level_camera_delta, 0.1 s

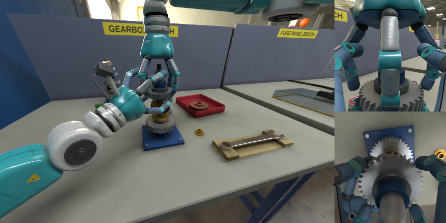R -24 87 319, 0 100 0, 79 0 -62, 84, tips 0 -49 123, 49 0 124, 0 49 123, -48 0 124. L -33 79 307, 60 -29 75, 43 -67 -60, 92, tips 0 52 123, 51 0 123, 0 -54 123, -54 0 123. Base. Camera 262, 0 46 89, 100 0 0

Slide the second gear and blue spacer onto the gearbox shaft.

R500481499500500500511t500495500i505500500m500506500r494500500 L500498500501500500498t500500500i500500500m500503500r502500500 B500500500
